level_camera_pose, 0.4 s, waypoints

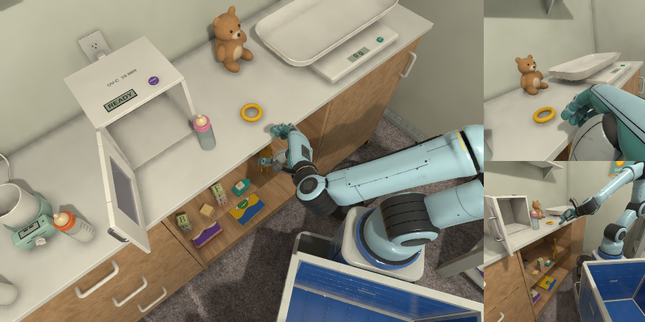R 22 793 494, -60 67 43, 43 -18 88, 80, tips 18 7 148, 25 104 149, 5 104 149, -15 105 145, -33 108 129. Camera 1720, -6 87 49, 100 7 0
R506698373440567543543482588080t500500500i500500500m500500500r500500500l500500500

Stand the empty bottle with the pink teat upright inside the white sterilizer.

R471688378431553549558500582080
